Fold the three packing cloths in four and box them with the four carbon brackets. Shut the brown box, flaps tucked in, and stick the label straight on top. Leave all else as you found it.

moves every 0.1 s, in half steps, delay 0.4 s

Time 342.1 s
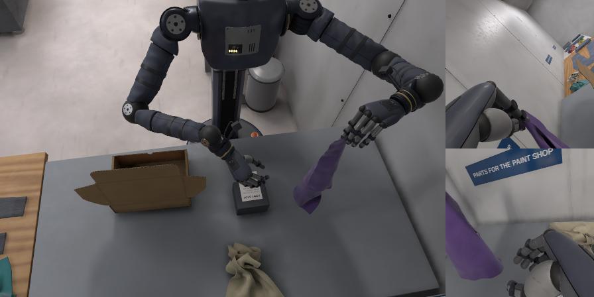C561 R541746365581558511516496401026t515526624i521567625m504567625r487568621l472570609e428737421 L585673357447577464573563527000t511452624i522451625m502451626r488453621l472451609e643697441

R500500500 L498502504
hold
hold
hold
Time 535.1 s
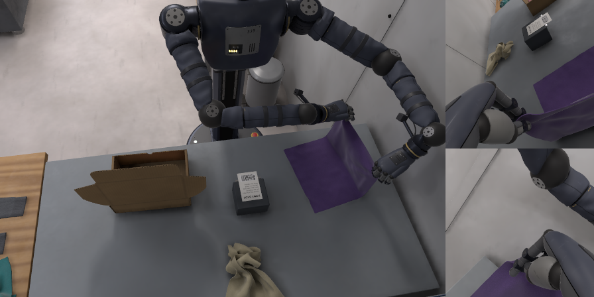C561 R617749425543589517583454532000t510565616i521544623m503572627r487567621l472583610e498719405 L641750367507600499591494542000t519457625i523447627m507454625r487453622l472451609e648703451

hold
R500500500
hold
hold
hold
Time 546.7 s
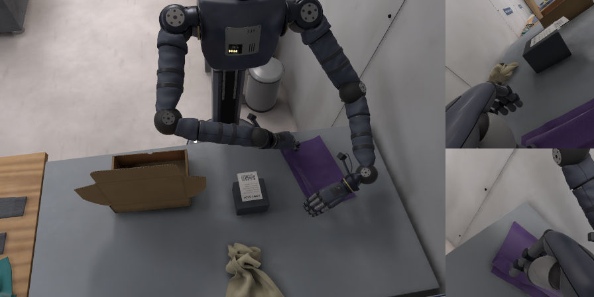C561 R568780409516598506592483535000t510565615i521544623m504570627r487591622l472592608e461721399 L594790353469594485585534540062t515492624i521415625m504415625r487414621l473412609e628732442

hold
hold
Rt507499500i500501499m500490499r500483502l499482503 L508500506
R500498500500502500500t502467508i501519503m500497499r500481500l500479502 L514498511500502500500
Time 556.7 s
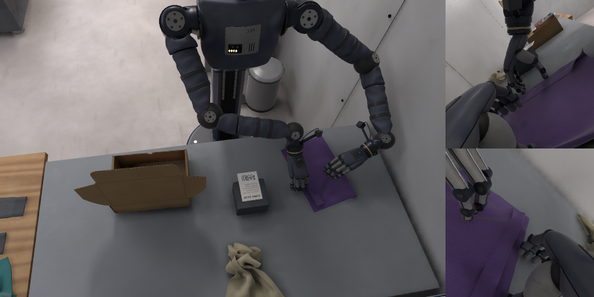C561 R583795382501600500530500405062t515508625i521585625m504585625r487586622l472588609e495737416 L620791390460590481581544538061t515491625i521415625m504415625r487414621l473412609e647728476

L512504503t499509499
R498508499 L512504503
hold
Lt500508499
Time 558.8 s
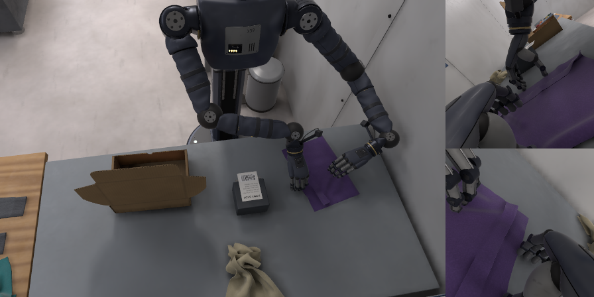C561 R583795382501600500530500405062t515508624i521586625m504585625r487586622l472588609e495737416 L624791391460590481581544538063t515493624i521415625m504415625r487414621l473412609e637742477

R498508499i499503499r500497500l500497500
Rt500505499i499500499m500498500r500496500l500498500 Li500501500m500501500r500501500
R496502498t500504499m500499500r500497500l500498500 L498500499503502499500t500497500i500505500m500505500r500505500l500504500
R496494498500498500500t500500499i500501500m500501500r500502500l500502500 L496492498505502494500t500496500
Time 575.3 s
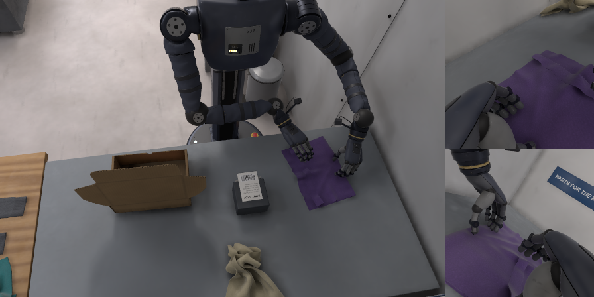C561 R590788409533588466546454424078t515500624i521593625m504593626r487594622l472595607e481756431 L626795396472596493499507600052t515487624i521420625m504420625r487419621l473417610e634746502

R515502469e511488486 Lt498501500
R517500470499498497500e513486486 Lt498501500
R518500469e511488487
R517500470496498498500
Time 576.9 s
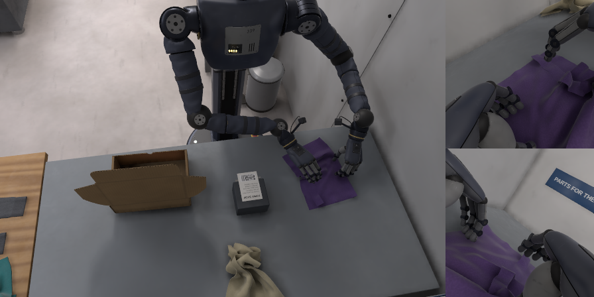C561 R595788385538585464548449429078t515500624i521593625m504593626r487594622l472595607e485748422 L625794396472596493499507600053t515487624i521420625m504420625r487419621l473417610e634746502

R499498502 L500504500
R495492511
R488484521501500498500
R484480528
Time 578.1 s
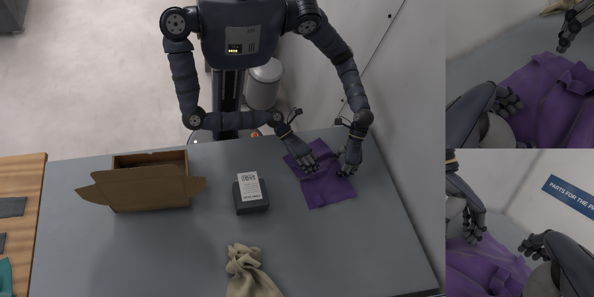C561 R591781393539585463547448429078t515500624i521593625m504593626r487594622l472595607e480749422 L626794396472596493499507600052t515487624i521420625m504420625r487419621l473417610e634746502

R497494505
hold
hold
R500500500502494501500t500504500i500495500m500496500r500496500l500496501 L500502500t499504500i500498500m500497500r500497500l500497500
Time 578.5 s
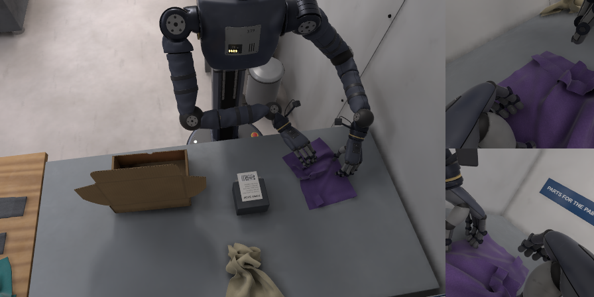C561 R589776398539585463547448429078t515500624i521593625m504593626r487594622l472595607e478750422 L626794396472596493499507600052t515487624i521420625m504420625r487419621l473417610e634746502

R496498498504490502500t500508500m500494500r500494500l500495502 L500496500
R493496496507486504500t500509501i500495501m500498500r500494500 L500490500t499505500i500498500
R491494496511480505500t500502500i500497500m500498500r500497500l500494501 L499482502t500502500
R488494497513476506500t500503500i500496500m500495500r500495500e471464459 L499476502t501500500
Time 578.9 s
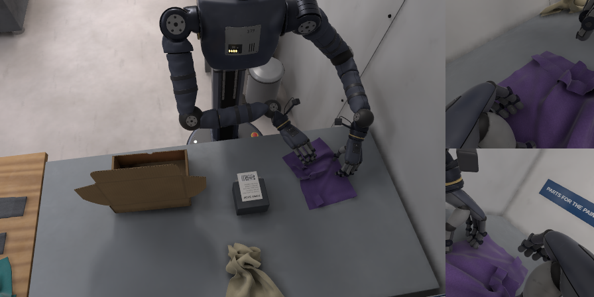C561 R588776399539585464547448429078t515500624i521593625m504593626r487594622l472594607e477750422 L626794396472596493499507600052t515487624i521419625m504420625r487419621l473417610e634746502

R487494496513472506500m500495500 L498474499t501499500
R487494496513470509500i500497500m500495500 L498472495
R487496496513470509500t500506500i500496500 L496472489t500499500
R488496497512472508500t501518498i500490499m500495499 L495476487498506499500
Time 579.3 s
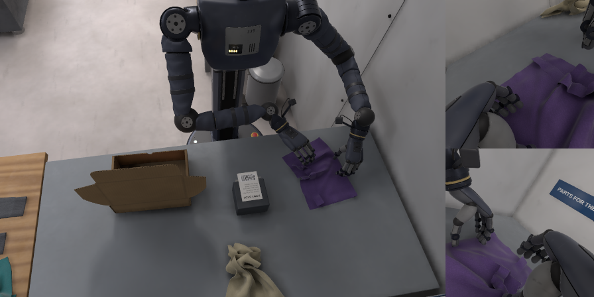C561 R587775399540588474558454433066t515507625i521587626m504589626r487587622l473587610e474747418 L626792396472596493499507600059t514491624i521417625m504417625r487416621l473414610e634745503

R489498495510472507500t500502500i500498500m500499500 L493480483495512497500
R493496496504470506500t500496500i500502500m500501500 L490486475491518496500
R493498496498472508500 L487488467490526493500
R493500496498472508500e503432466 L485488462490530493500
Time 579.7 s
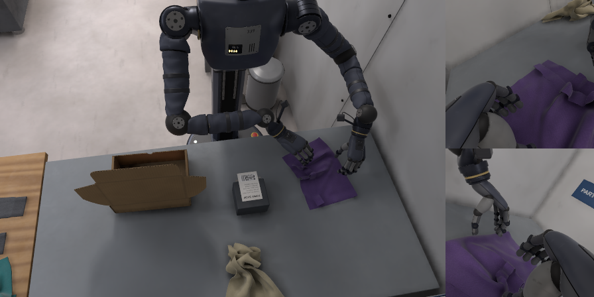C561 R584774399538592490573463443056t515512625i521582625m504583626r487583622l472585609e468737409 L625786394472596492499508600058t515490624i521417625m504417625r487416621l473414610e636744502

R493502496498472508500t500498500e508424466 L483488458488530492500
R494502495496470507500 L481488457487530494500
R495502497498470508500 L481488457487530494500
R495502497498472508500 L483488458488530492500
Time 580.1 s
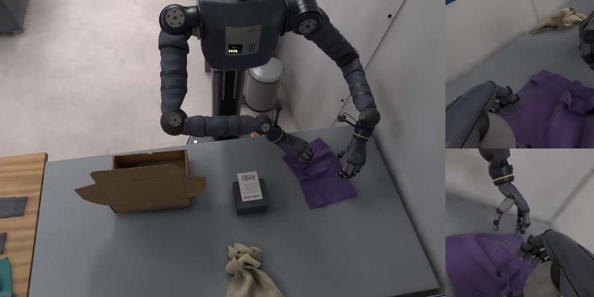C561 R582774399534594499586469459055t515512625i521582625m504583625r487583622l472585609e466725401 L623783389475596491515513598058t515490624i521417625m504417625r487416621l473414610e638743497

R495504497496472507500 L484490461490530493500
R495506496497472505500 L483494463489530495500
R496504494496474503500 L480500464490530497500
R495504493495476502500e567418513 L479506465491530500500
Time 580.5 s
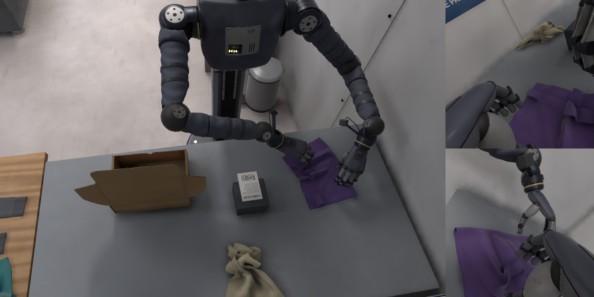C561 R581774398528596505594473479057t515511625i521582625m504583625r487583622l472585609e469709395 L619780379477597488537520591058t515490624i521417625m504417625r487416621l473414610e637743486

R494506495495476502500e555446516 L477510469490530502500
R495508497496476503500e550468516 L476510471490532502500
R495510497496476503500e538480514 L476510471491532500500
R496508498495476502500e531492510 L477510469491530500500
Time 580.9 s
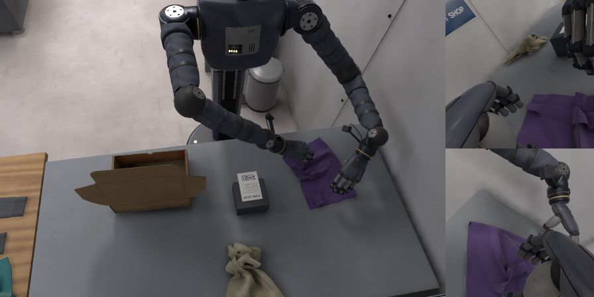C561 R580776397525597507597475499057t515511625i521582625m504583625r487583622l472585609e482687393 L615780371478596486557525578058t515490624i521417625m504417625r487416621l473414610e635744475

R496510498495476502500e523504507 L478512472491530500500
R497508496495478502500e515506505 L479508474491528500500
R497508496496480500500 L483508476493524501500
R498506499497486501500 L486506482496518500500
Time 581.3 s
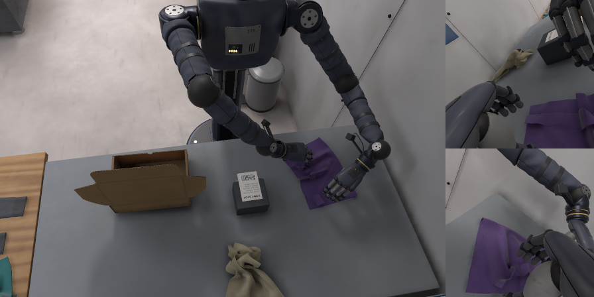C561 R579777396522597507596477517057t515511625i521582625m504583625r487583622l472585609e492679396 L610782365473595485573530561058t515490624i521417625m504417625r487416621l473414610e630744463

R498504499497490501500 L490502488496514500500
L495502496
R499500502500498500500
hold
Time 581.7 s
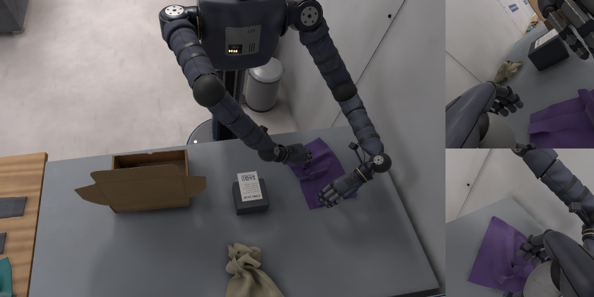C561 R578779396520598507592479533057t515511625i521582625m504583625r487583622l472585609e495680398 L606784359469594485583534544058t515490624i521417625m504417625r487416621l473414610e625741451

hold
Re493506496
Re484514492
R500500500e474520490
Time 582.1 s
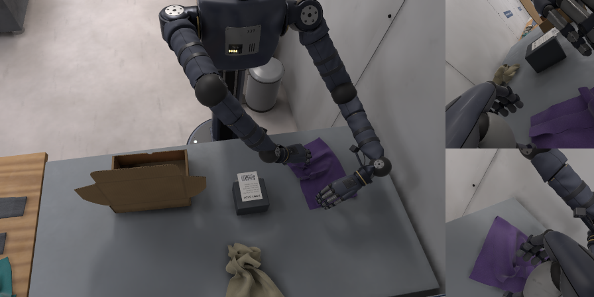C561 R578780396519598507591479536057t515511625i521582625m504583625r487583622l472585609e497680398 L605785358469594485585535539058t515490624i521417625m504417625r487416621l473414610e624740447

Re470526488
Re474524490
Re478522491
Re477524493 Le499502502
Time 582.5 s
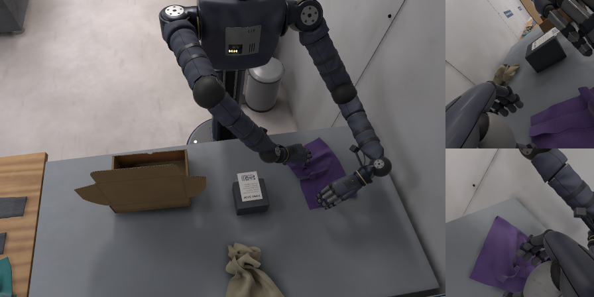C561 R578780396519598507591480536057t515511625i521582625m504583625r487583622l472585609e495682397 L605785358469594485585534540058t515490624i521417625m504417625r487416621l473414610e624740447

Re478524494
Re476526495
Re478526496
Re479528497
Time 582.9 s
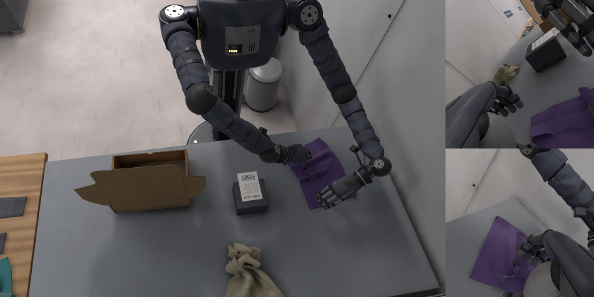C561 R578780396519598507591479536057t515511625i521582625m504583625r487583622l472585609e490686395 L605785358469594485585534540058t515490624i521417625m504417625r487416621l473414610e624740447

Re481528497
hold
hold
hold
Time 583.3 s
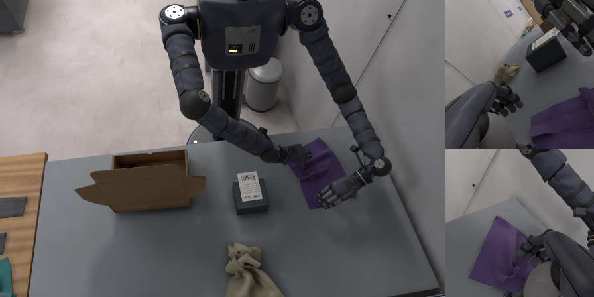C561 R578780396519598507591479536057t515511625i521582625m504583625r487583622l472585609e485692394 L605785358469594485585534540058t515490624i521417625m504417625r487416621l473414610e624740447

R500504500502500496500 L500502500
R500508500504500493500 L498506499
R500514500505500489500 L496508498
R501520503505500485500 L496512498
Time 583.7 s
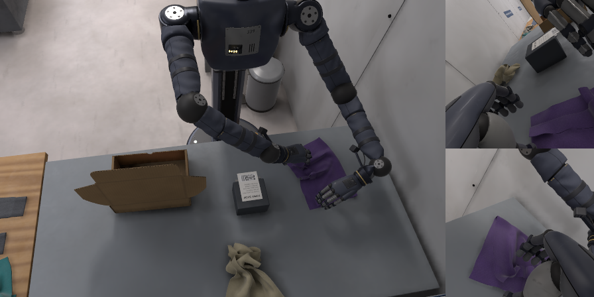C561 R578780396519598507591479536057t515511625i521582625m504583625r487583622l472585609e483695394 L605785358469594485585534540058t515490624i521417625m504417625r487416621l473414610e624740447

R501524503507500481500 L496514498502500501500
R502526501508502479500 L496516500
R502526501508500479500 L496514500
R500524500507500481500 L496514500
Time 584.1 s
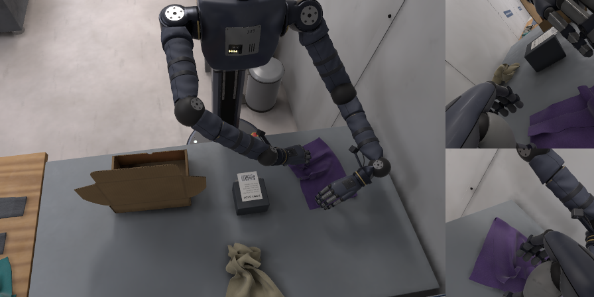C561 R578781396524597509590475535057t515511625i521582625m504583625r487583622l472585609e480700394 L605786358469594485585535540058t515490624i521417625m504417625r487416621l473414610e623741447

R500518500506502487500 L496510498
R500512500504502491500 L498506499
hold
R500502500
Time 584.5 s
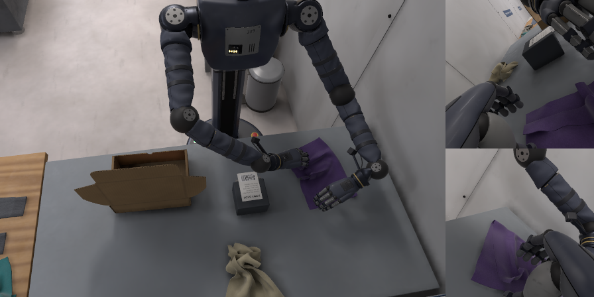C561 R579787396539591515585458533057t515511625i521582625m504583625r487583622l472585609e475715397 L604789358468594486585535540058t515490624i521417625m504417625r487416621l473414610e622741446

L500500500
hold
hold
R505500503 L493500496
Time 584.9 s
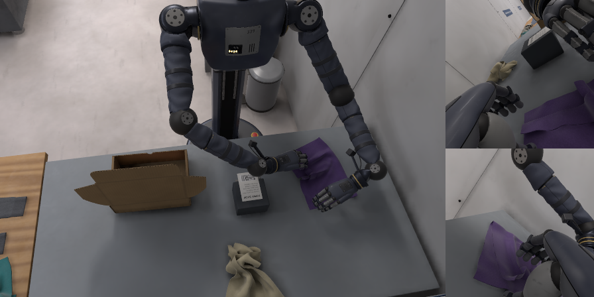C561 R580789396544588517582453531057t515511625i521582625m504583625r487583622l472585609e474722400 L604790358468594486585535540058t515490624i521417625m504417625r487416621l473414610e621741445

R512502503 L485500495
R513502504 L480500495
R513502504 L480500495
R513502504 L480498495
R513502506 L480498495
R511500505 L481498493
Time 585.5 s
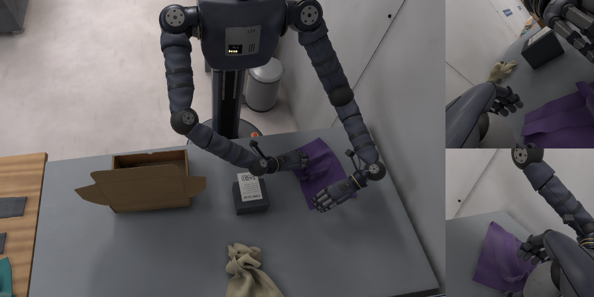C561 R580789396544588517582453531057t515511625i521582625m504583625r487583622l472585609e475722400 L603791357469594486585535540058t515490624i521417625m504417625r487416621l473414610e620741445

R513498504 L481496493
R513496504 L481494493
R513496504 L482494496
L488496497
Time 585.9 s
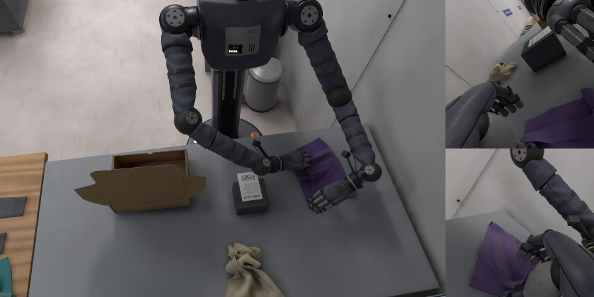C561 R584790397544588517582453531057t515511625i521582625m504583625r487583622l472585609e478722401 L598790356469594486585534540058t515490624i521417625m504417625r487416621l473414610e619742444

hold
hold
hold
R497502501t500505500i500495500m500495500r500495500l500496500 L503500504t500495500i500505500m500505500r500505500l500504500
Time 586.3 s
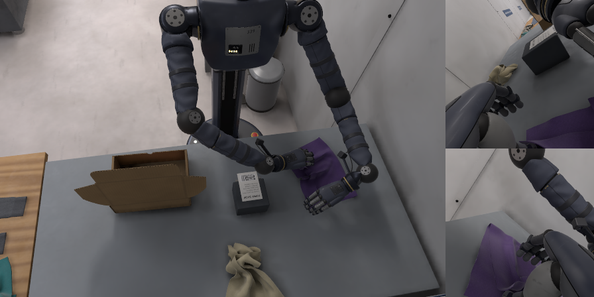C561 R586789398544588517582453531057t515511625i521582625m504583625r487583622l472585609e480722401 L594789354469594486585535540058t515490624i521417625m504417625r487416621l473414610e618743444

R496502500 L505502504
R496504498i500495500m500495500r500495500l500496500 L507502504t500495500i500505500m500505500r500505500
R495504497t500504500i500495500m500495500r500495500l500496500 L507502504t500496500i500505500m500505500r500505500l500503500
R495504497t500504500i500495500m500495500r500495500l500496500 L507502504t500496500i500505500m500505500r500505500l500503500
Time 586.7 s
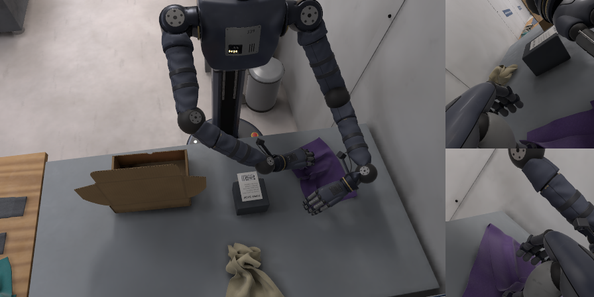C561 R587789398544588517583453531057t515511625i521582625m504583625r487583622l472585609e480722401 L594789354469594486585535540058t515490624i521417625m504417625r487416621l473415610e617743444

R494504499t500504500i500495500m500495500r500495500l500496500 L507504504t500496500i500505500m500505500r500505500
R494504499t500504500i500495500m500495500r500495500l500496500 L505504503t500496500i500505500m500505500r500505500l500503500
R494504499t500504500i500495500m500495500r500495500l500496500 L505502503t500496500i500505500m500505500r500505500l500503500
R495502497t500504500i500495500m500495500r500495500l500496500 L507502504t500496500i500505500m500505500r500505500l500503500
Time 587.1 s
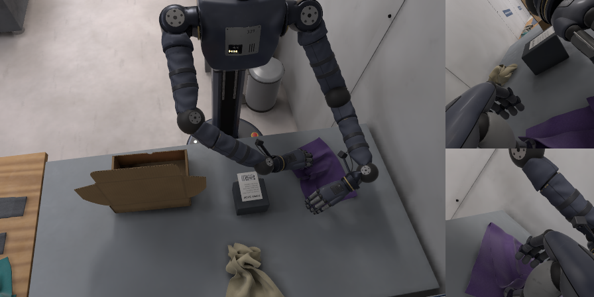C561 R586790398544588517582453531046t515516625i521576625m504577625r487577622l472580609e480723401 L595790355468594486585535540047t515484624i521423625m504423625r487422621l473419610e618743444

R496502498t500505500i500495500m500495500r500495500l500496500 L507502504t500495500i500505500m500505500r500505500l500503500
R496504498t500505500i500495500m500495500r500495500l500495500 L507504504t500495500i500505500m500505500r500505500l500503500
R494504499t500505500i500495500m500495500r500495500l500495500 L507504504t500495500i500505500m500505500r500505500l500503500
R494504499t500505500i500495500m500495500r500495500l500495500 L507502504t500495500i500505500m500505500r500505500l500504500
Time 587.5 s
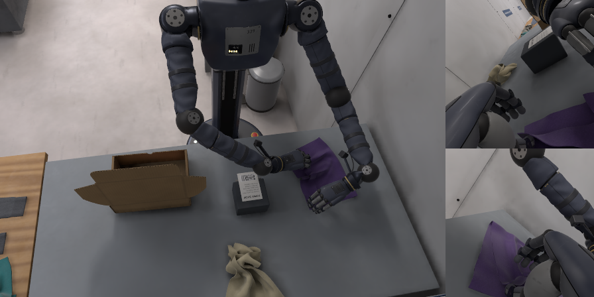C561 R584791398544588517582453531033t515521625i521569625m504570625r487570622l472574609e479723401 L596790356469594486585535540034t515479625i521431625m504430625r487430621l473423610e618743444

R494502499t499505500i500495500m500495500r500495500l500495500 L505502503t500495500i500505500m500505500r500505500l500504500
R495502497t499505500i500495500m500495500r500495500l500495500 L505502503t500495500i500505500m500505500r500505500l500505500
R496502498t500505500i500495500m500495500r500495500l500494500 L505502503t500495500i500505500m500505500r500505500l500505500
R496504498t500506500i500495500m500495500r500495500l500494500 L507502504t500495500i500505500m500505500r500505500l500505500
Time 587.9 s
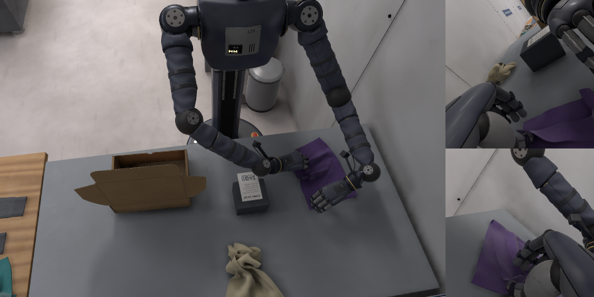C561 R584792397544588517583453531023t516526625i521564625m504564625r487565622l472569609e478724401 L598791356469594486585535540024t515474625i521436625m504436625r487435621l472427610e619743445

R495504497t500506500i500494500m500495500r500495500l500494500 L506502505t500495500i500505500m500505500r500505500l500506500
Rt500506500i500494500m500494500r500494500l500494500 Lt500495500i500506500m500505500r500505500l500506500
Rt500506500i500494500m500494500r500494500l501494500 Lt500495500i500506500m500505500r500505500l500506500
Rt500506499i500494498m500494499r500494500l501494500 Lt499495500i500506499m500505500r500505500l500506500
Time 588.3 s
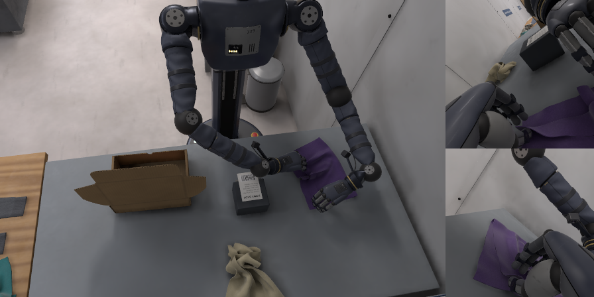C561 R583792397544588517582453531009t515533625i521557626m504557626r487558622l472561609e477724401 L599792357469594486585535540010t515468625i521443626m504443625r487442622l472433610e619742445

Rt500508499m500495499r500495500l501494500 Lt499494500i500506499m500506500r500505500l500506500
Rt501511497i500494498m500497498 Lt500492499r500504500l500506499
Rt502523491i499488495m500494496 L500500500t501490497i499505498m500502498l501508499
Rt504535483i498480492m501490494 Lt503477491i498512495m501506496
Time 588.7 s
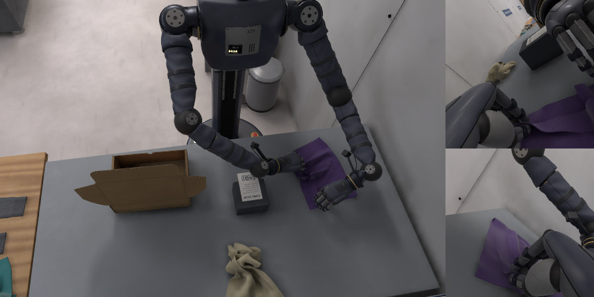C561 R582793397544588517582453531000t515537626i521552626m504552626r487551622l472554610e477724402 L600792357469594486585535540000t515463625i521448626m504449626r487448622l472440610e620742445

Rt504537481i497479491m501488494 Lt505466484i498519492m501509494
Lt506463481i498521490m501511494
R499500502 Lt506464481
Ri497481491m501488494
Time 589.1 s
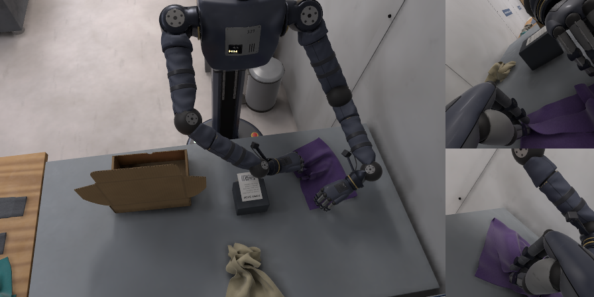C561 R582793397544588517583453531000t515539625i521552626m504551626r487547622l473549610e477724402 L600792357469594486585535540000t514462626i521449626m504450626r487453622l472449609e620742445

hold
Lt506466482
Rt506532483
hold
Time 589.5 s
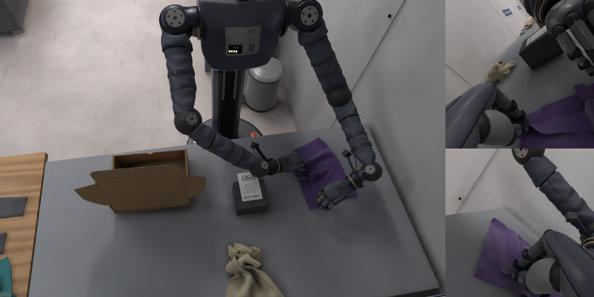C561 R582793397544588517582453531000t514544624i522549625m503551626r487547622l473549610e477724402 L600792357469594486585535540000t514459625i521451625m504450626r487453622l473451609e619742445

hold
R502492505 L501492498501500498500
R502484510 L504484497502500496500
R505474518499500502500 L506474496504500493500
R506466525498500504500 L507466495503500490500
R508454529498498504500 L510458494503500490500
R510450529498498504500 L513452495504500491500
